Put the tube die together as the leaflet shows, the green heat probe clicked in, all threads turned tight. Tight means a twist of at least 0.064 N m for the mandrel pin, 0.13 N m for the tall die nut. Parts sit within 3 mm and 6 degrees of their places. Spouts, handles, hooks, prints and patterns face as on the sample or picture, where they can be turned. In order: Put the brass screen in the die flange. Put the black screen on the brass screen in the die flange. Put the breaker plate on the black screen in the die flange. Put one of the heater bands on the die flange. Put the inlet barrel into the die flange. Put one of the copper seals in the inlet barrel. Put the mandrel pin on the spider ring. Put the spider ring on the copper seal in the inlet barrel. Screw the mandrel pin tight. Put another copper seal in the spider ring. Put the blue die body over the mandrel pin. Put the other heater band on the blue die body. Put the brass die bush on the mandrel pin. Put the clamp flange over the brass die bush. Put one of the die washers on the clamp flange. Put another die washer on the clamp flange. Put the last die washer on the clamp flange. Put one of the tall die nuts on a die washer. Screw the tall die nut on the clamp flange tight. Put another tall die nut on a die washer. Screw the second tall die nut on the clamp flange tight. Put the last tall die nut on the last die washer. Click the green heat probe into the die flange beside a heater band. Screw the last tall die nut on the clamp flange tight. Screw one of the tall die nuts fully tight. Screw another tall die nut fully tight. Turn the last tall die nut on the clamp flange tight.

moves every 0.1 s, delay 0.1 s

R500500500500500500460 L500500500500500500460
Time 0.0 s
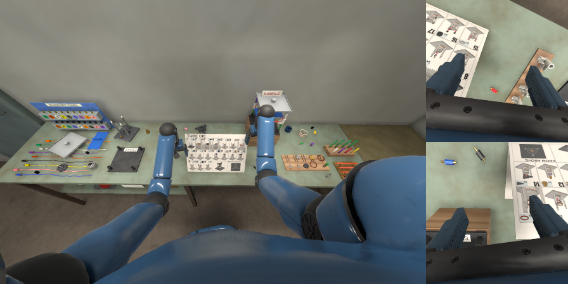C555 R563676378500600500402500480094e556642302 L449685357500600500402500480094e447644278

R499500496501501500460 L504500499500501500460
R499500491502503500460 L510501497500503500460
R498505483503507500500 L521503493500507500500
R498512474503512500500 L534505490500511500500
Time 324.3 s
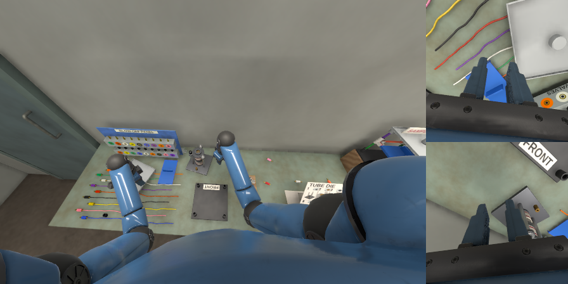C555 R512683348496600509426503433028e544654274 L398696319501600502428499569031e436654250

L458514470499459501500
L459514471499459501500
L459514471499459500500
L459514471499459500500
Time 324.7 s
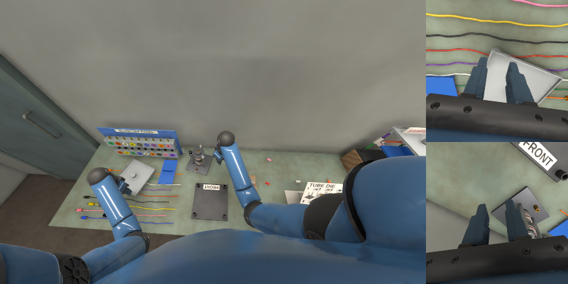C555 R512683348496600509426503433028e544654274 L380702306500600501401500512031e433654247

L459516471499459501500
L459517471500459501500
L461517472500460500500
L465518474499463500500
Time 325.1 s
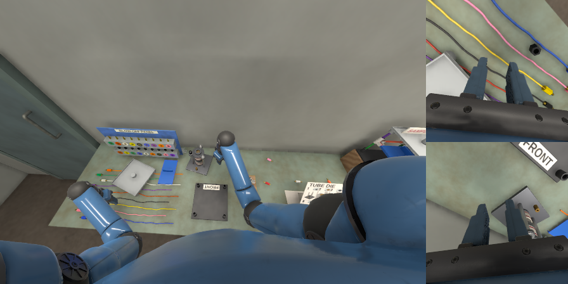C555 R512683348496600509426503433028e544654274 L362709293500600501413500451031e427653246

L472515480499470500500
L481511487500480501500
L489506493500490501500
L497501498500496500500
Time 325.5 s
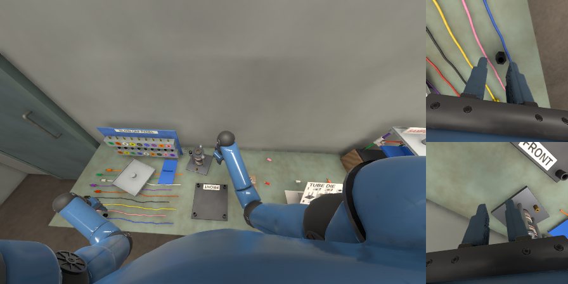C555 R513683348496600509426503433028e544654274 L349716284500600500443500418031e420651247

L500499500
hold
hold
L500500500500496500500
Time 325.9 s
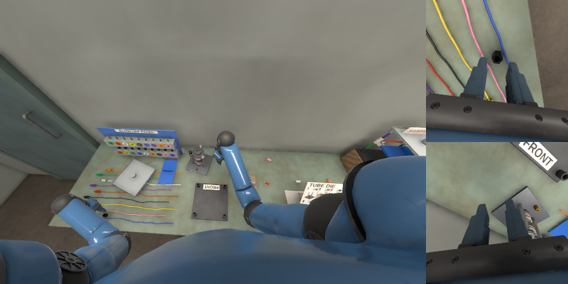C555 R512683348496600509426503433028e543654274 L348717283500600500446500416031e419651247

L500500500500491500500
L500499500500482501500
L500499500500473501500
L501499500500466500500
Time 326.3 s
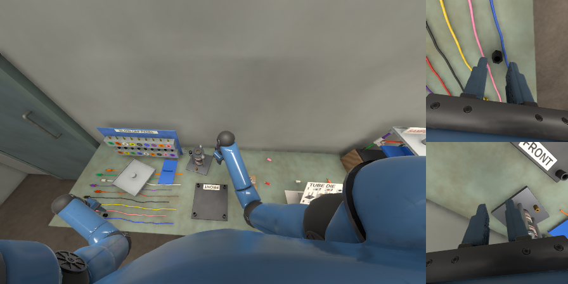C555 R513683348496600509426503433028e544654274 L348717283500600500460500409031e420651246

L501499500500461500500
L500499500500458500500
L500500499500457500500
L500500499500457500500
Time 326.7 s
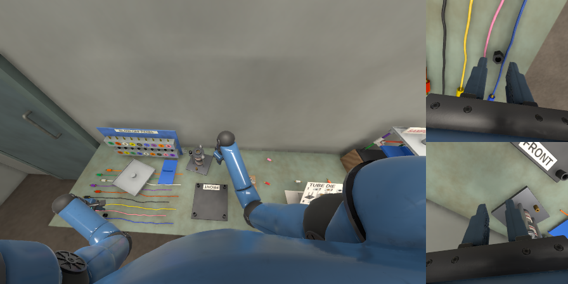C555 R512683348496600509426503433028e543654274 L349716283499600500516500401031e420651246

L501500500500458500500
L501500500500463500500
L500500500501469500500
L500500500501478500500
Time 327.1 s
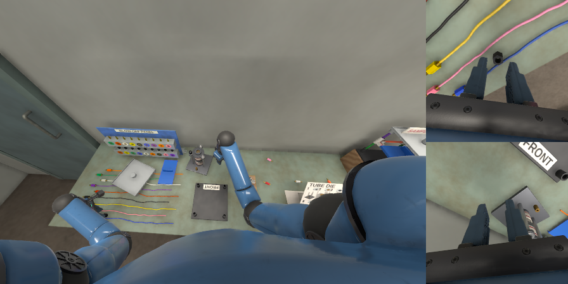C555 R512683348496600509426503433028e544654274 L349717283500600499570500429031e420651247

L500500500500487500500
L500500499500494500500
hold
hold
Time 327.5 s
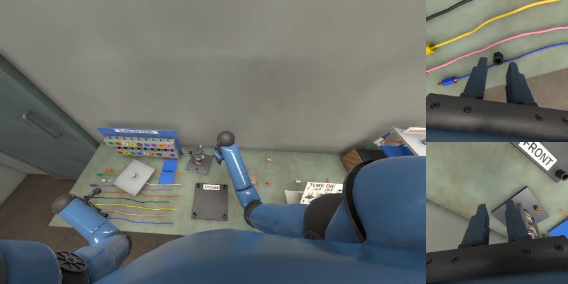C555 R512683348496600509426503433028e544654274 L349717283500600500585500447031e420651246

hold
L501500500500504500500
L501501500500510500500
L500502500500518500500
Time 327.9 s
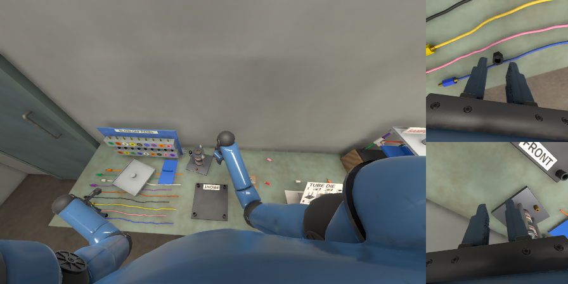C555 R512683348496600509426503433028e544654274 L349717283500600500582500443031e420651246

L500503500500525500500
L500504499500533500500
L500505499500539500500
L500505499500540500500
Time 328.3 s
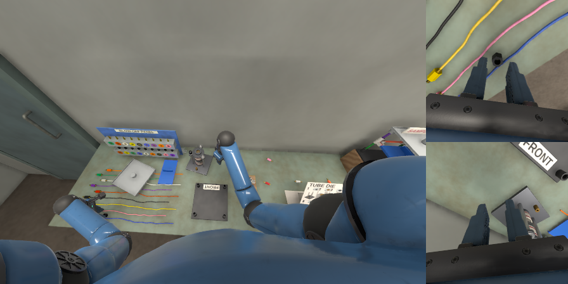C555 R512683348496600509426503433028e544654274 L349719283500600500551500414031e420651246

L500505499500539500500
L500507499500530500500
L500510500500520500500
L500511500500510500500
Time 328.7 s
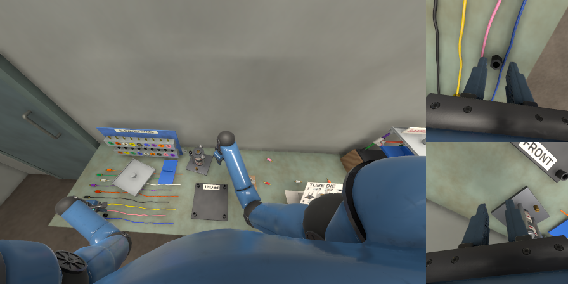C555 R512683348496600509426503433028e543654274 L349722282500600500503500400031e419651246

L500510500500503500476
L500506500
hold
L501500500
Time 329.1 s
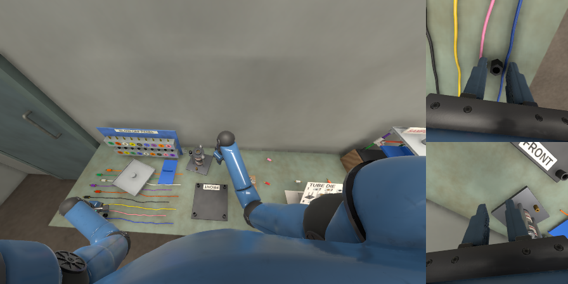C555 R513683348496600509426503433028e544654274 L349725282500600500497500400031e419651247

hold
hold
hold
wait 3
R504502496499500500500 L500493499
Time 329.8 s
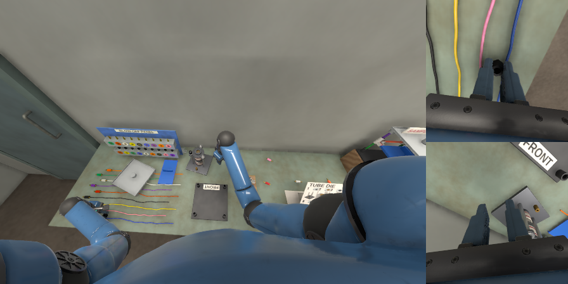C555 R512683348496600509426503433028e544654274 L349725282500600500497500400016e419651247

R510506491498502499500 L501484500
R519511483497504499500 L509475505500498500500
R527515476496505499500 L518468511500496500500
R530517472496506499500 L529467517501494500500
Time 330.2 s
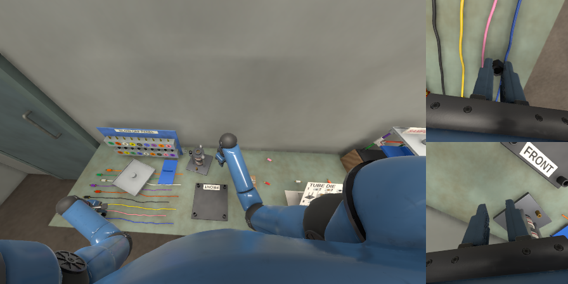C555 R517686344498600506424502435028e546654271 L351719283500600500498500400016e421652246

R529517473496506498500 L537469521501492499500
R522513480497504498500 L541474524501491499500
R513508489499503499500 L542477526502491499500
R505503495 L543480526502491498500
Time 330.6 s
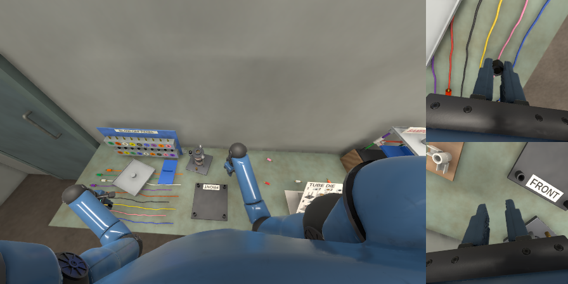C555 R529693334500600501419500442028e550656260 L365705292500600502510502400016e429654245

R501501499499500500500 L544482526502490498500
R500500500 L545483527502490498500
R500499500500500500500 L545484527502491499500
L546485527502491499500
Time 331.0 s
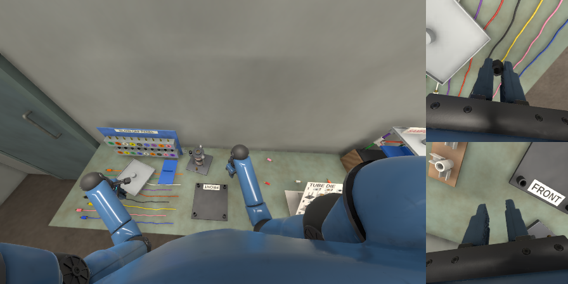C555 R530694332500600500418500443028e551656258 L384697304501600505524504403016e437655243

R500500500 L546486527502490498500
L546486527502490498500
L546487528502491498500
L546487528502491498500
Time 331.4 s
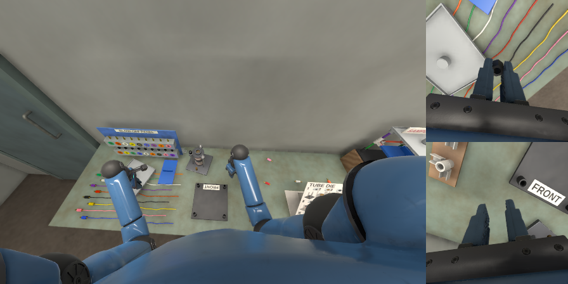C555 R530694332500600500418500443028e551656258 L404691316501600507538506408016e440655244

L546487527501490498500
L546487527501490498500
L547488527502490498500
L547488527502489498500
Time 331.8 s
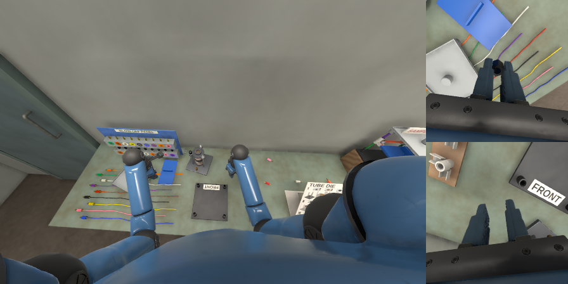C555 R530694332500600500418500443028e551656258 L424685328502600509551507414016e442655250

L547488527501489498500
L547489526501489498500
L547489526501489499500
L547490525500489499500
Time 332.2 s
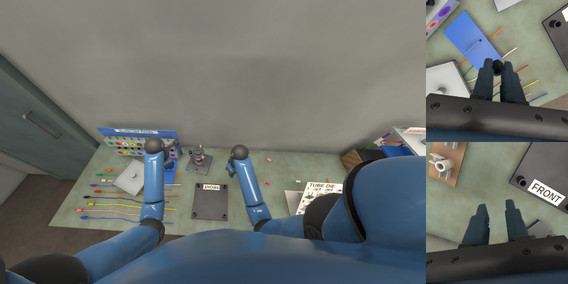C555 R530694332500600500418500443028e551656258 L445680339502599511565507424016e446652259

L547491524498488498500
L548492523497488499500
L548494522496488500500
L546497520495488500500
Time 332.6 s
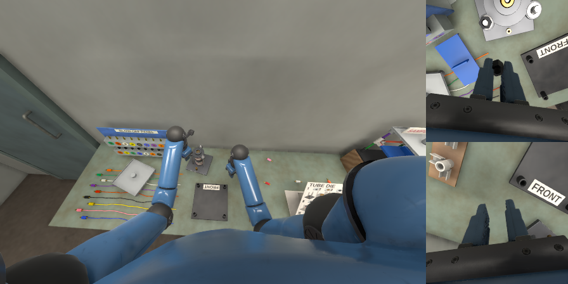C555 R530694332500600500418500443028e551656258 L465676350501600509577505437016e453647272

L541500516495488500500
L531501511496491500500
L519501506497495500500
L508500503
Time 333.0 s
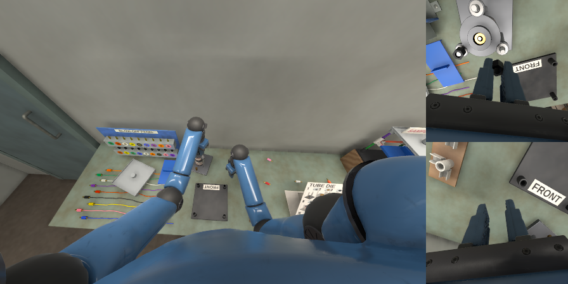C555 R530694332500600500418500443028e551656258 L483676358500600501587501450016e461639283

hold
hold
hold
L499506500500498500500
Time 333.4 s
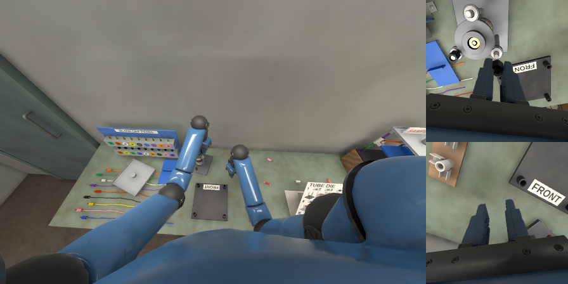C555 R530694332500600500418500443028e551656258 L485676359500600500588500452016e463638285

L499512501500497500500
L500515501500498500500
L500516500500499500500
L500514499
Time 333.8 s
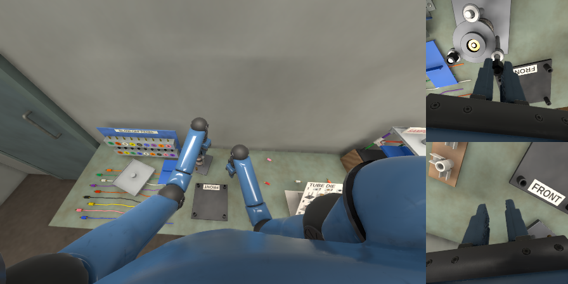C555 R530694332500600500418500443028e551656258 L485680359500600500589500454016e462639284

L500510500
hold
hold
hold
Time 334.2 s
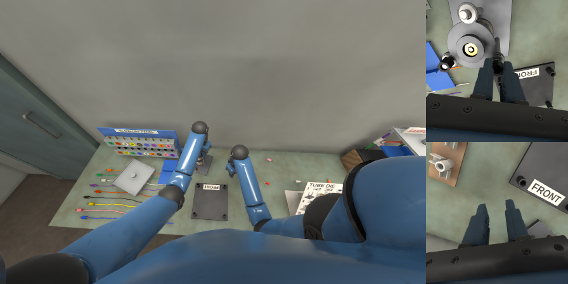C555 R530694333500600500418500443028e551656258 L485685359500600500589500455016e462639284

hold
hold
L500499501
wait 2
L500503501
L500506500500504500500
L500505500500523500500
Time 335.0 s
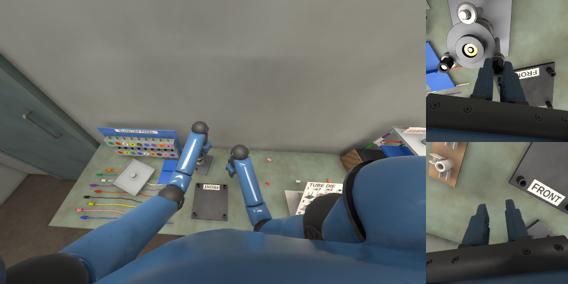C555 R530694333500600500418500443028e551656258 L485686359500600500589500454016e462639284

L500502501501544500500
L500501501500554500500
L500501501500556500500
L500501500500556499500
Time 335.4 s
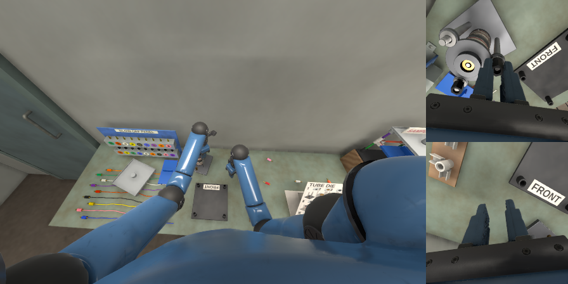C555 R530694333500600500418500443028e551656259 L485686359500600500542500409016e462639284

L500501500500556500500
L500501500500556500500
L500501500500556500500
L500501500500556500500
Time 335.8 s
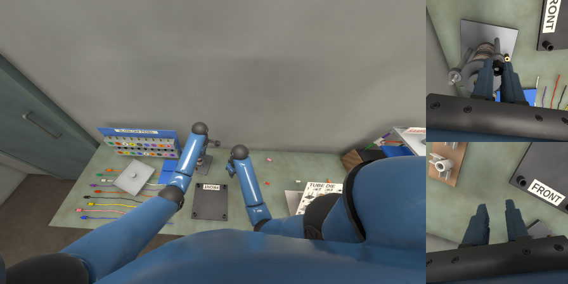C555 R530694333500600500418500443028e551656258 L485686359500600500460500408016e462639283

L500501500500556500500
L500501500500555500500
L500501500500555500500
L500501500500556500500
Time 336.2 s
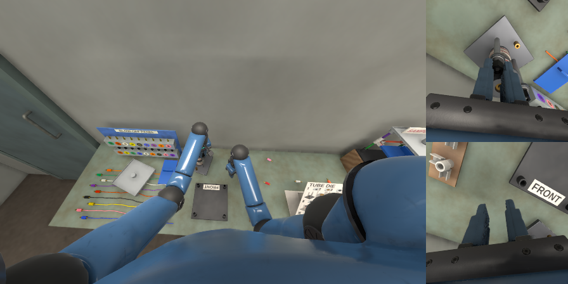C555 R530694333500600500418500443028e551656258 L485687359500600500405500469016e462639283

L500501500500556500500
L499501500500556500500
L499501500500556500500
L499501500500555500500
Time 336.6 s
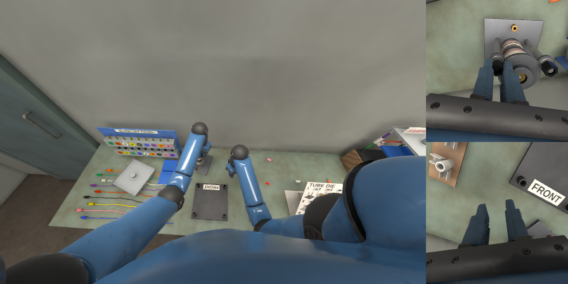C555 R530694333500600500418500443028e551656258 L485687359500600500414500552016e462639283

L499501500500555500500
L499501500500556500500
L499501500500556500500
L499501500500556500500
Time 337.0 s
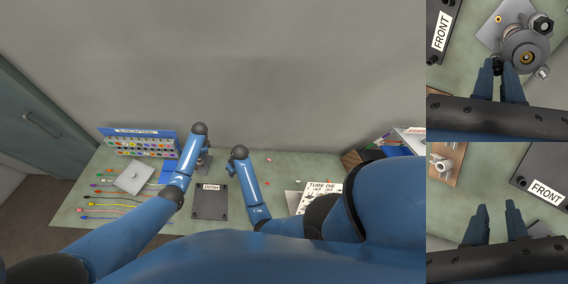C555 R530694333500600500418500443028e551656258 L485687359500600500482500598016e462639283

L499501500500556500500
L499501500500555500500
L499501500500555500500
L499501500500556500500
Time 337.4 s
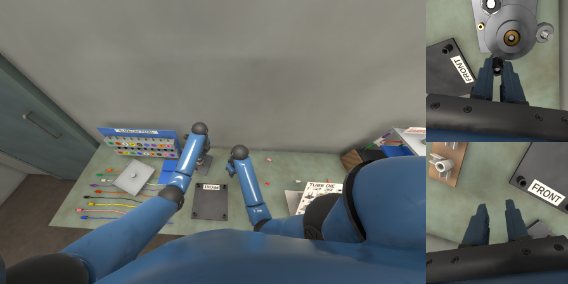C555 R530694333500600500418500443028e551656258 L485687359500600500561500579016e462639283

L499501501500556500500
L499501501501556500500
L499501501501552500500
L499501501500532500500
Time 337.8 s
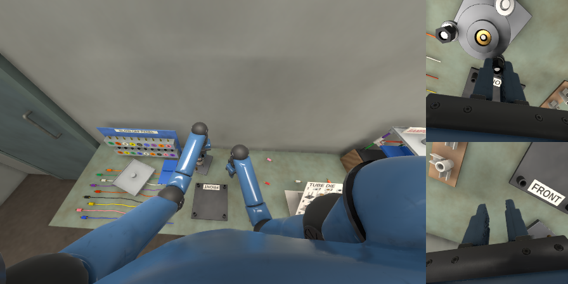C555 R530694333500600500418500443028e551656259 L485687359500600500600500506016e462639284

L499501501500511500500
hold
hold
L499501501500499500510
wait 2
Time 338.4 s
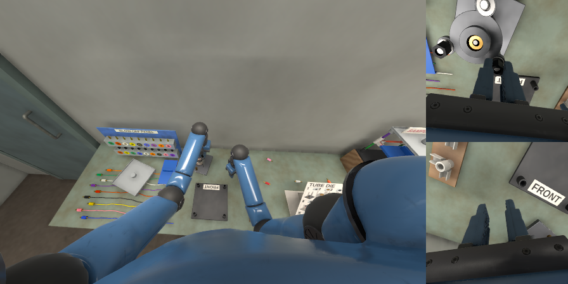C555 R530694333500600500418500443028e551656258 L485687359500600500599500488016e462639284

hold
L500499500500496500500
L501498499500476500500
L501498499500453500500
